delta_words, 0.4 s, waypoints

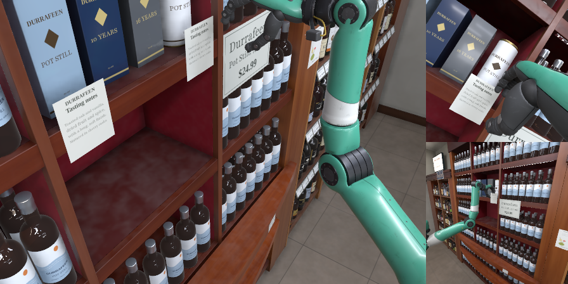R 61 354 882, -55 75 37, -62 -66 42, 65, tips 21 15 153, 30 101 155, 6 100 154. Camera 2168, -1 62 79, 100 1 0

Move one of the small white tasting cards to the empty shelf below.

R left 50 up 54 near 17 tipaway 1 open 1t500500500i500501500m500500500
